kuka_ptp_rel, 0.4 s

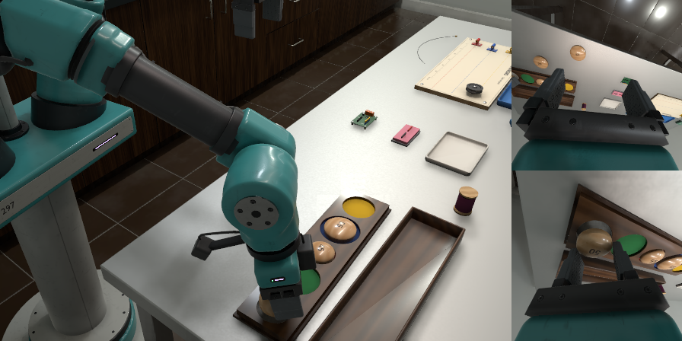R joints -9 54 72 -21 47 -9, 795 -165 49, 18 10 -98, -50 87 0, 49. L joints -19 17 105 -21 66 28, 539 211 272, 0 0 -100, 0 100 0, 94. Camera 969 -566 590, -39 70 -60, 87 49 0

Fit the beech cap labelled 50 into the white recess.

R: PTP_REL {A1 0.32, A2 0.50, A3 0.85, A4 -0.45, A5 -1.35, A6 0.35}
R: GRIP(44.2)
